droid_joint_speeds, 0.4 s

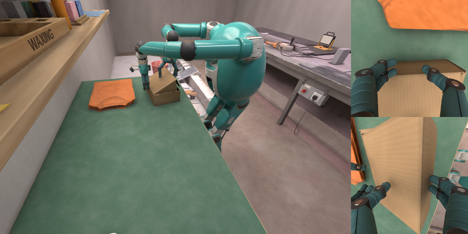R joints 95 41 -68 111 -99 91 80, 429 -25 137, 16 3 -99, -98 -15 -17, 80, tips 0 -49 146, 12 48 147, -12 48 147. L joints 103 22 -82 52 -83 83 -38, 579 4 95, 0 0 -100, 3 -100 0, 51, tips 0 35 145, 12 -34 147, -12 -34 147. Torso joints 465. Base. Camera 620 976 585, -19 -76 -62, -97 23 1

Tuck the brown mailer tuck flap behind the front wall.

[-0.01, -0.01, -0.01, -0.05, -0.02, -0.02, -0.04, 0.38, 0.000, 0.000, 0.000, 0.000, 0.000, 0.000, 0.000, 0.000, 0.000, -0.06, -0.02, -0.04, 0.07, -0.05, -0.07, 0.06, 0.59, 0.000, 0.000, 0.000, 0.000, 0.000, 0.000, 0.000, 0.000, 0.000, 0.000, 0.000, 0.000, 0.000]
